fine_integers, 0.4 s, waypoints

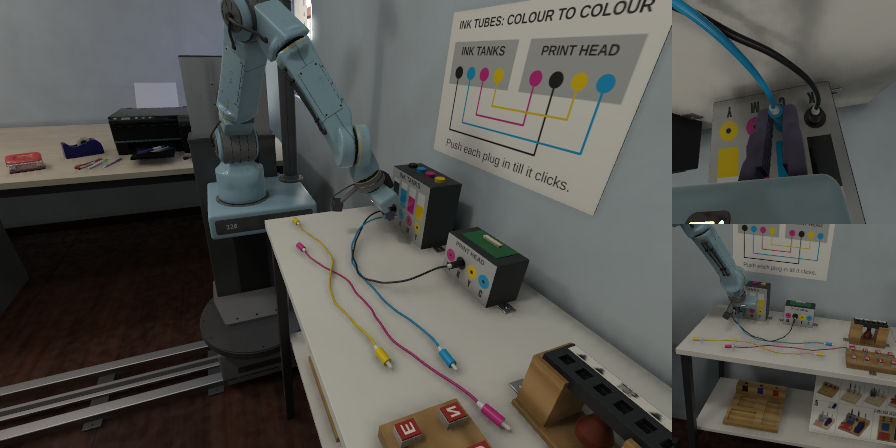R 456 305 53, -1 50 -86, -100 -1 0, 11. Camera 1091 -53 388, -84 30 -46, 33 94 2
45639,30535,5344,-19369,19155,5297,1097

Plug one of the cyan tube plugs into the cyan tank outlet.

45694,31309,5356,-19366,19145,5285,19
